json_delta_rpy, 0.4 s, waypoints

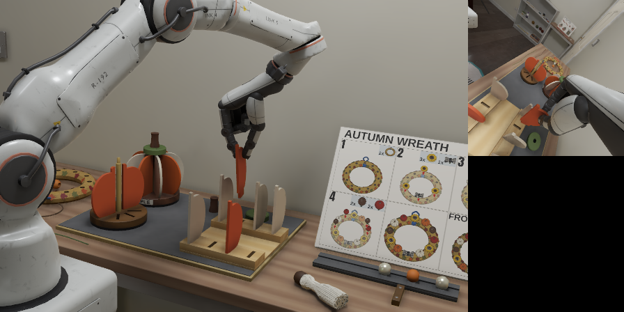R 701 -62 1008, 3 -3 -100, -8 100 -3, 0, tips 21 55 176, 24 77 178, 9 63 90, -14 59 80, -31 59 73. Base. Camera -471 -625 1365, 86 43 -27, 46 -89 5

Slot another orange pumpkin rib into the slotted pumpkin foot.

{"arm": {"position": {"x": -0.2, "y": 43.9, "z": 49.1}, "rotation": {"roll": -4.6, "pitch": -1.8, "yaw": 11.4}, "thumb": {"thumb_x": 1.7, "thumb_y": 13.9, "thumb_z": -4.6}, "index": {"index_x": 2.1, "index_y": -14.4, "index_z": -5.4}, "middle": {"middle_x": 0.0, "middle_y": 1.3, "middle_z": -1.3}, "ring": {"ring_x": -0.4, "ring_y": 1.8, "ring_z": -0.4}, "little": {"little_x": 0.2, "little_y": 0.7, "little_z": -0.6}}, "base": {"forward": -0.5, "left": 0.2, "turn_left": 0.0}}
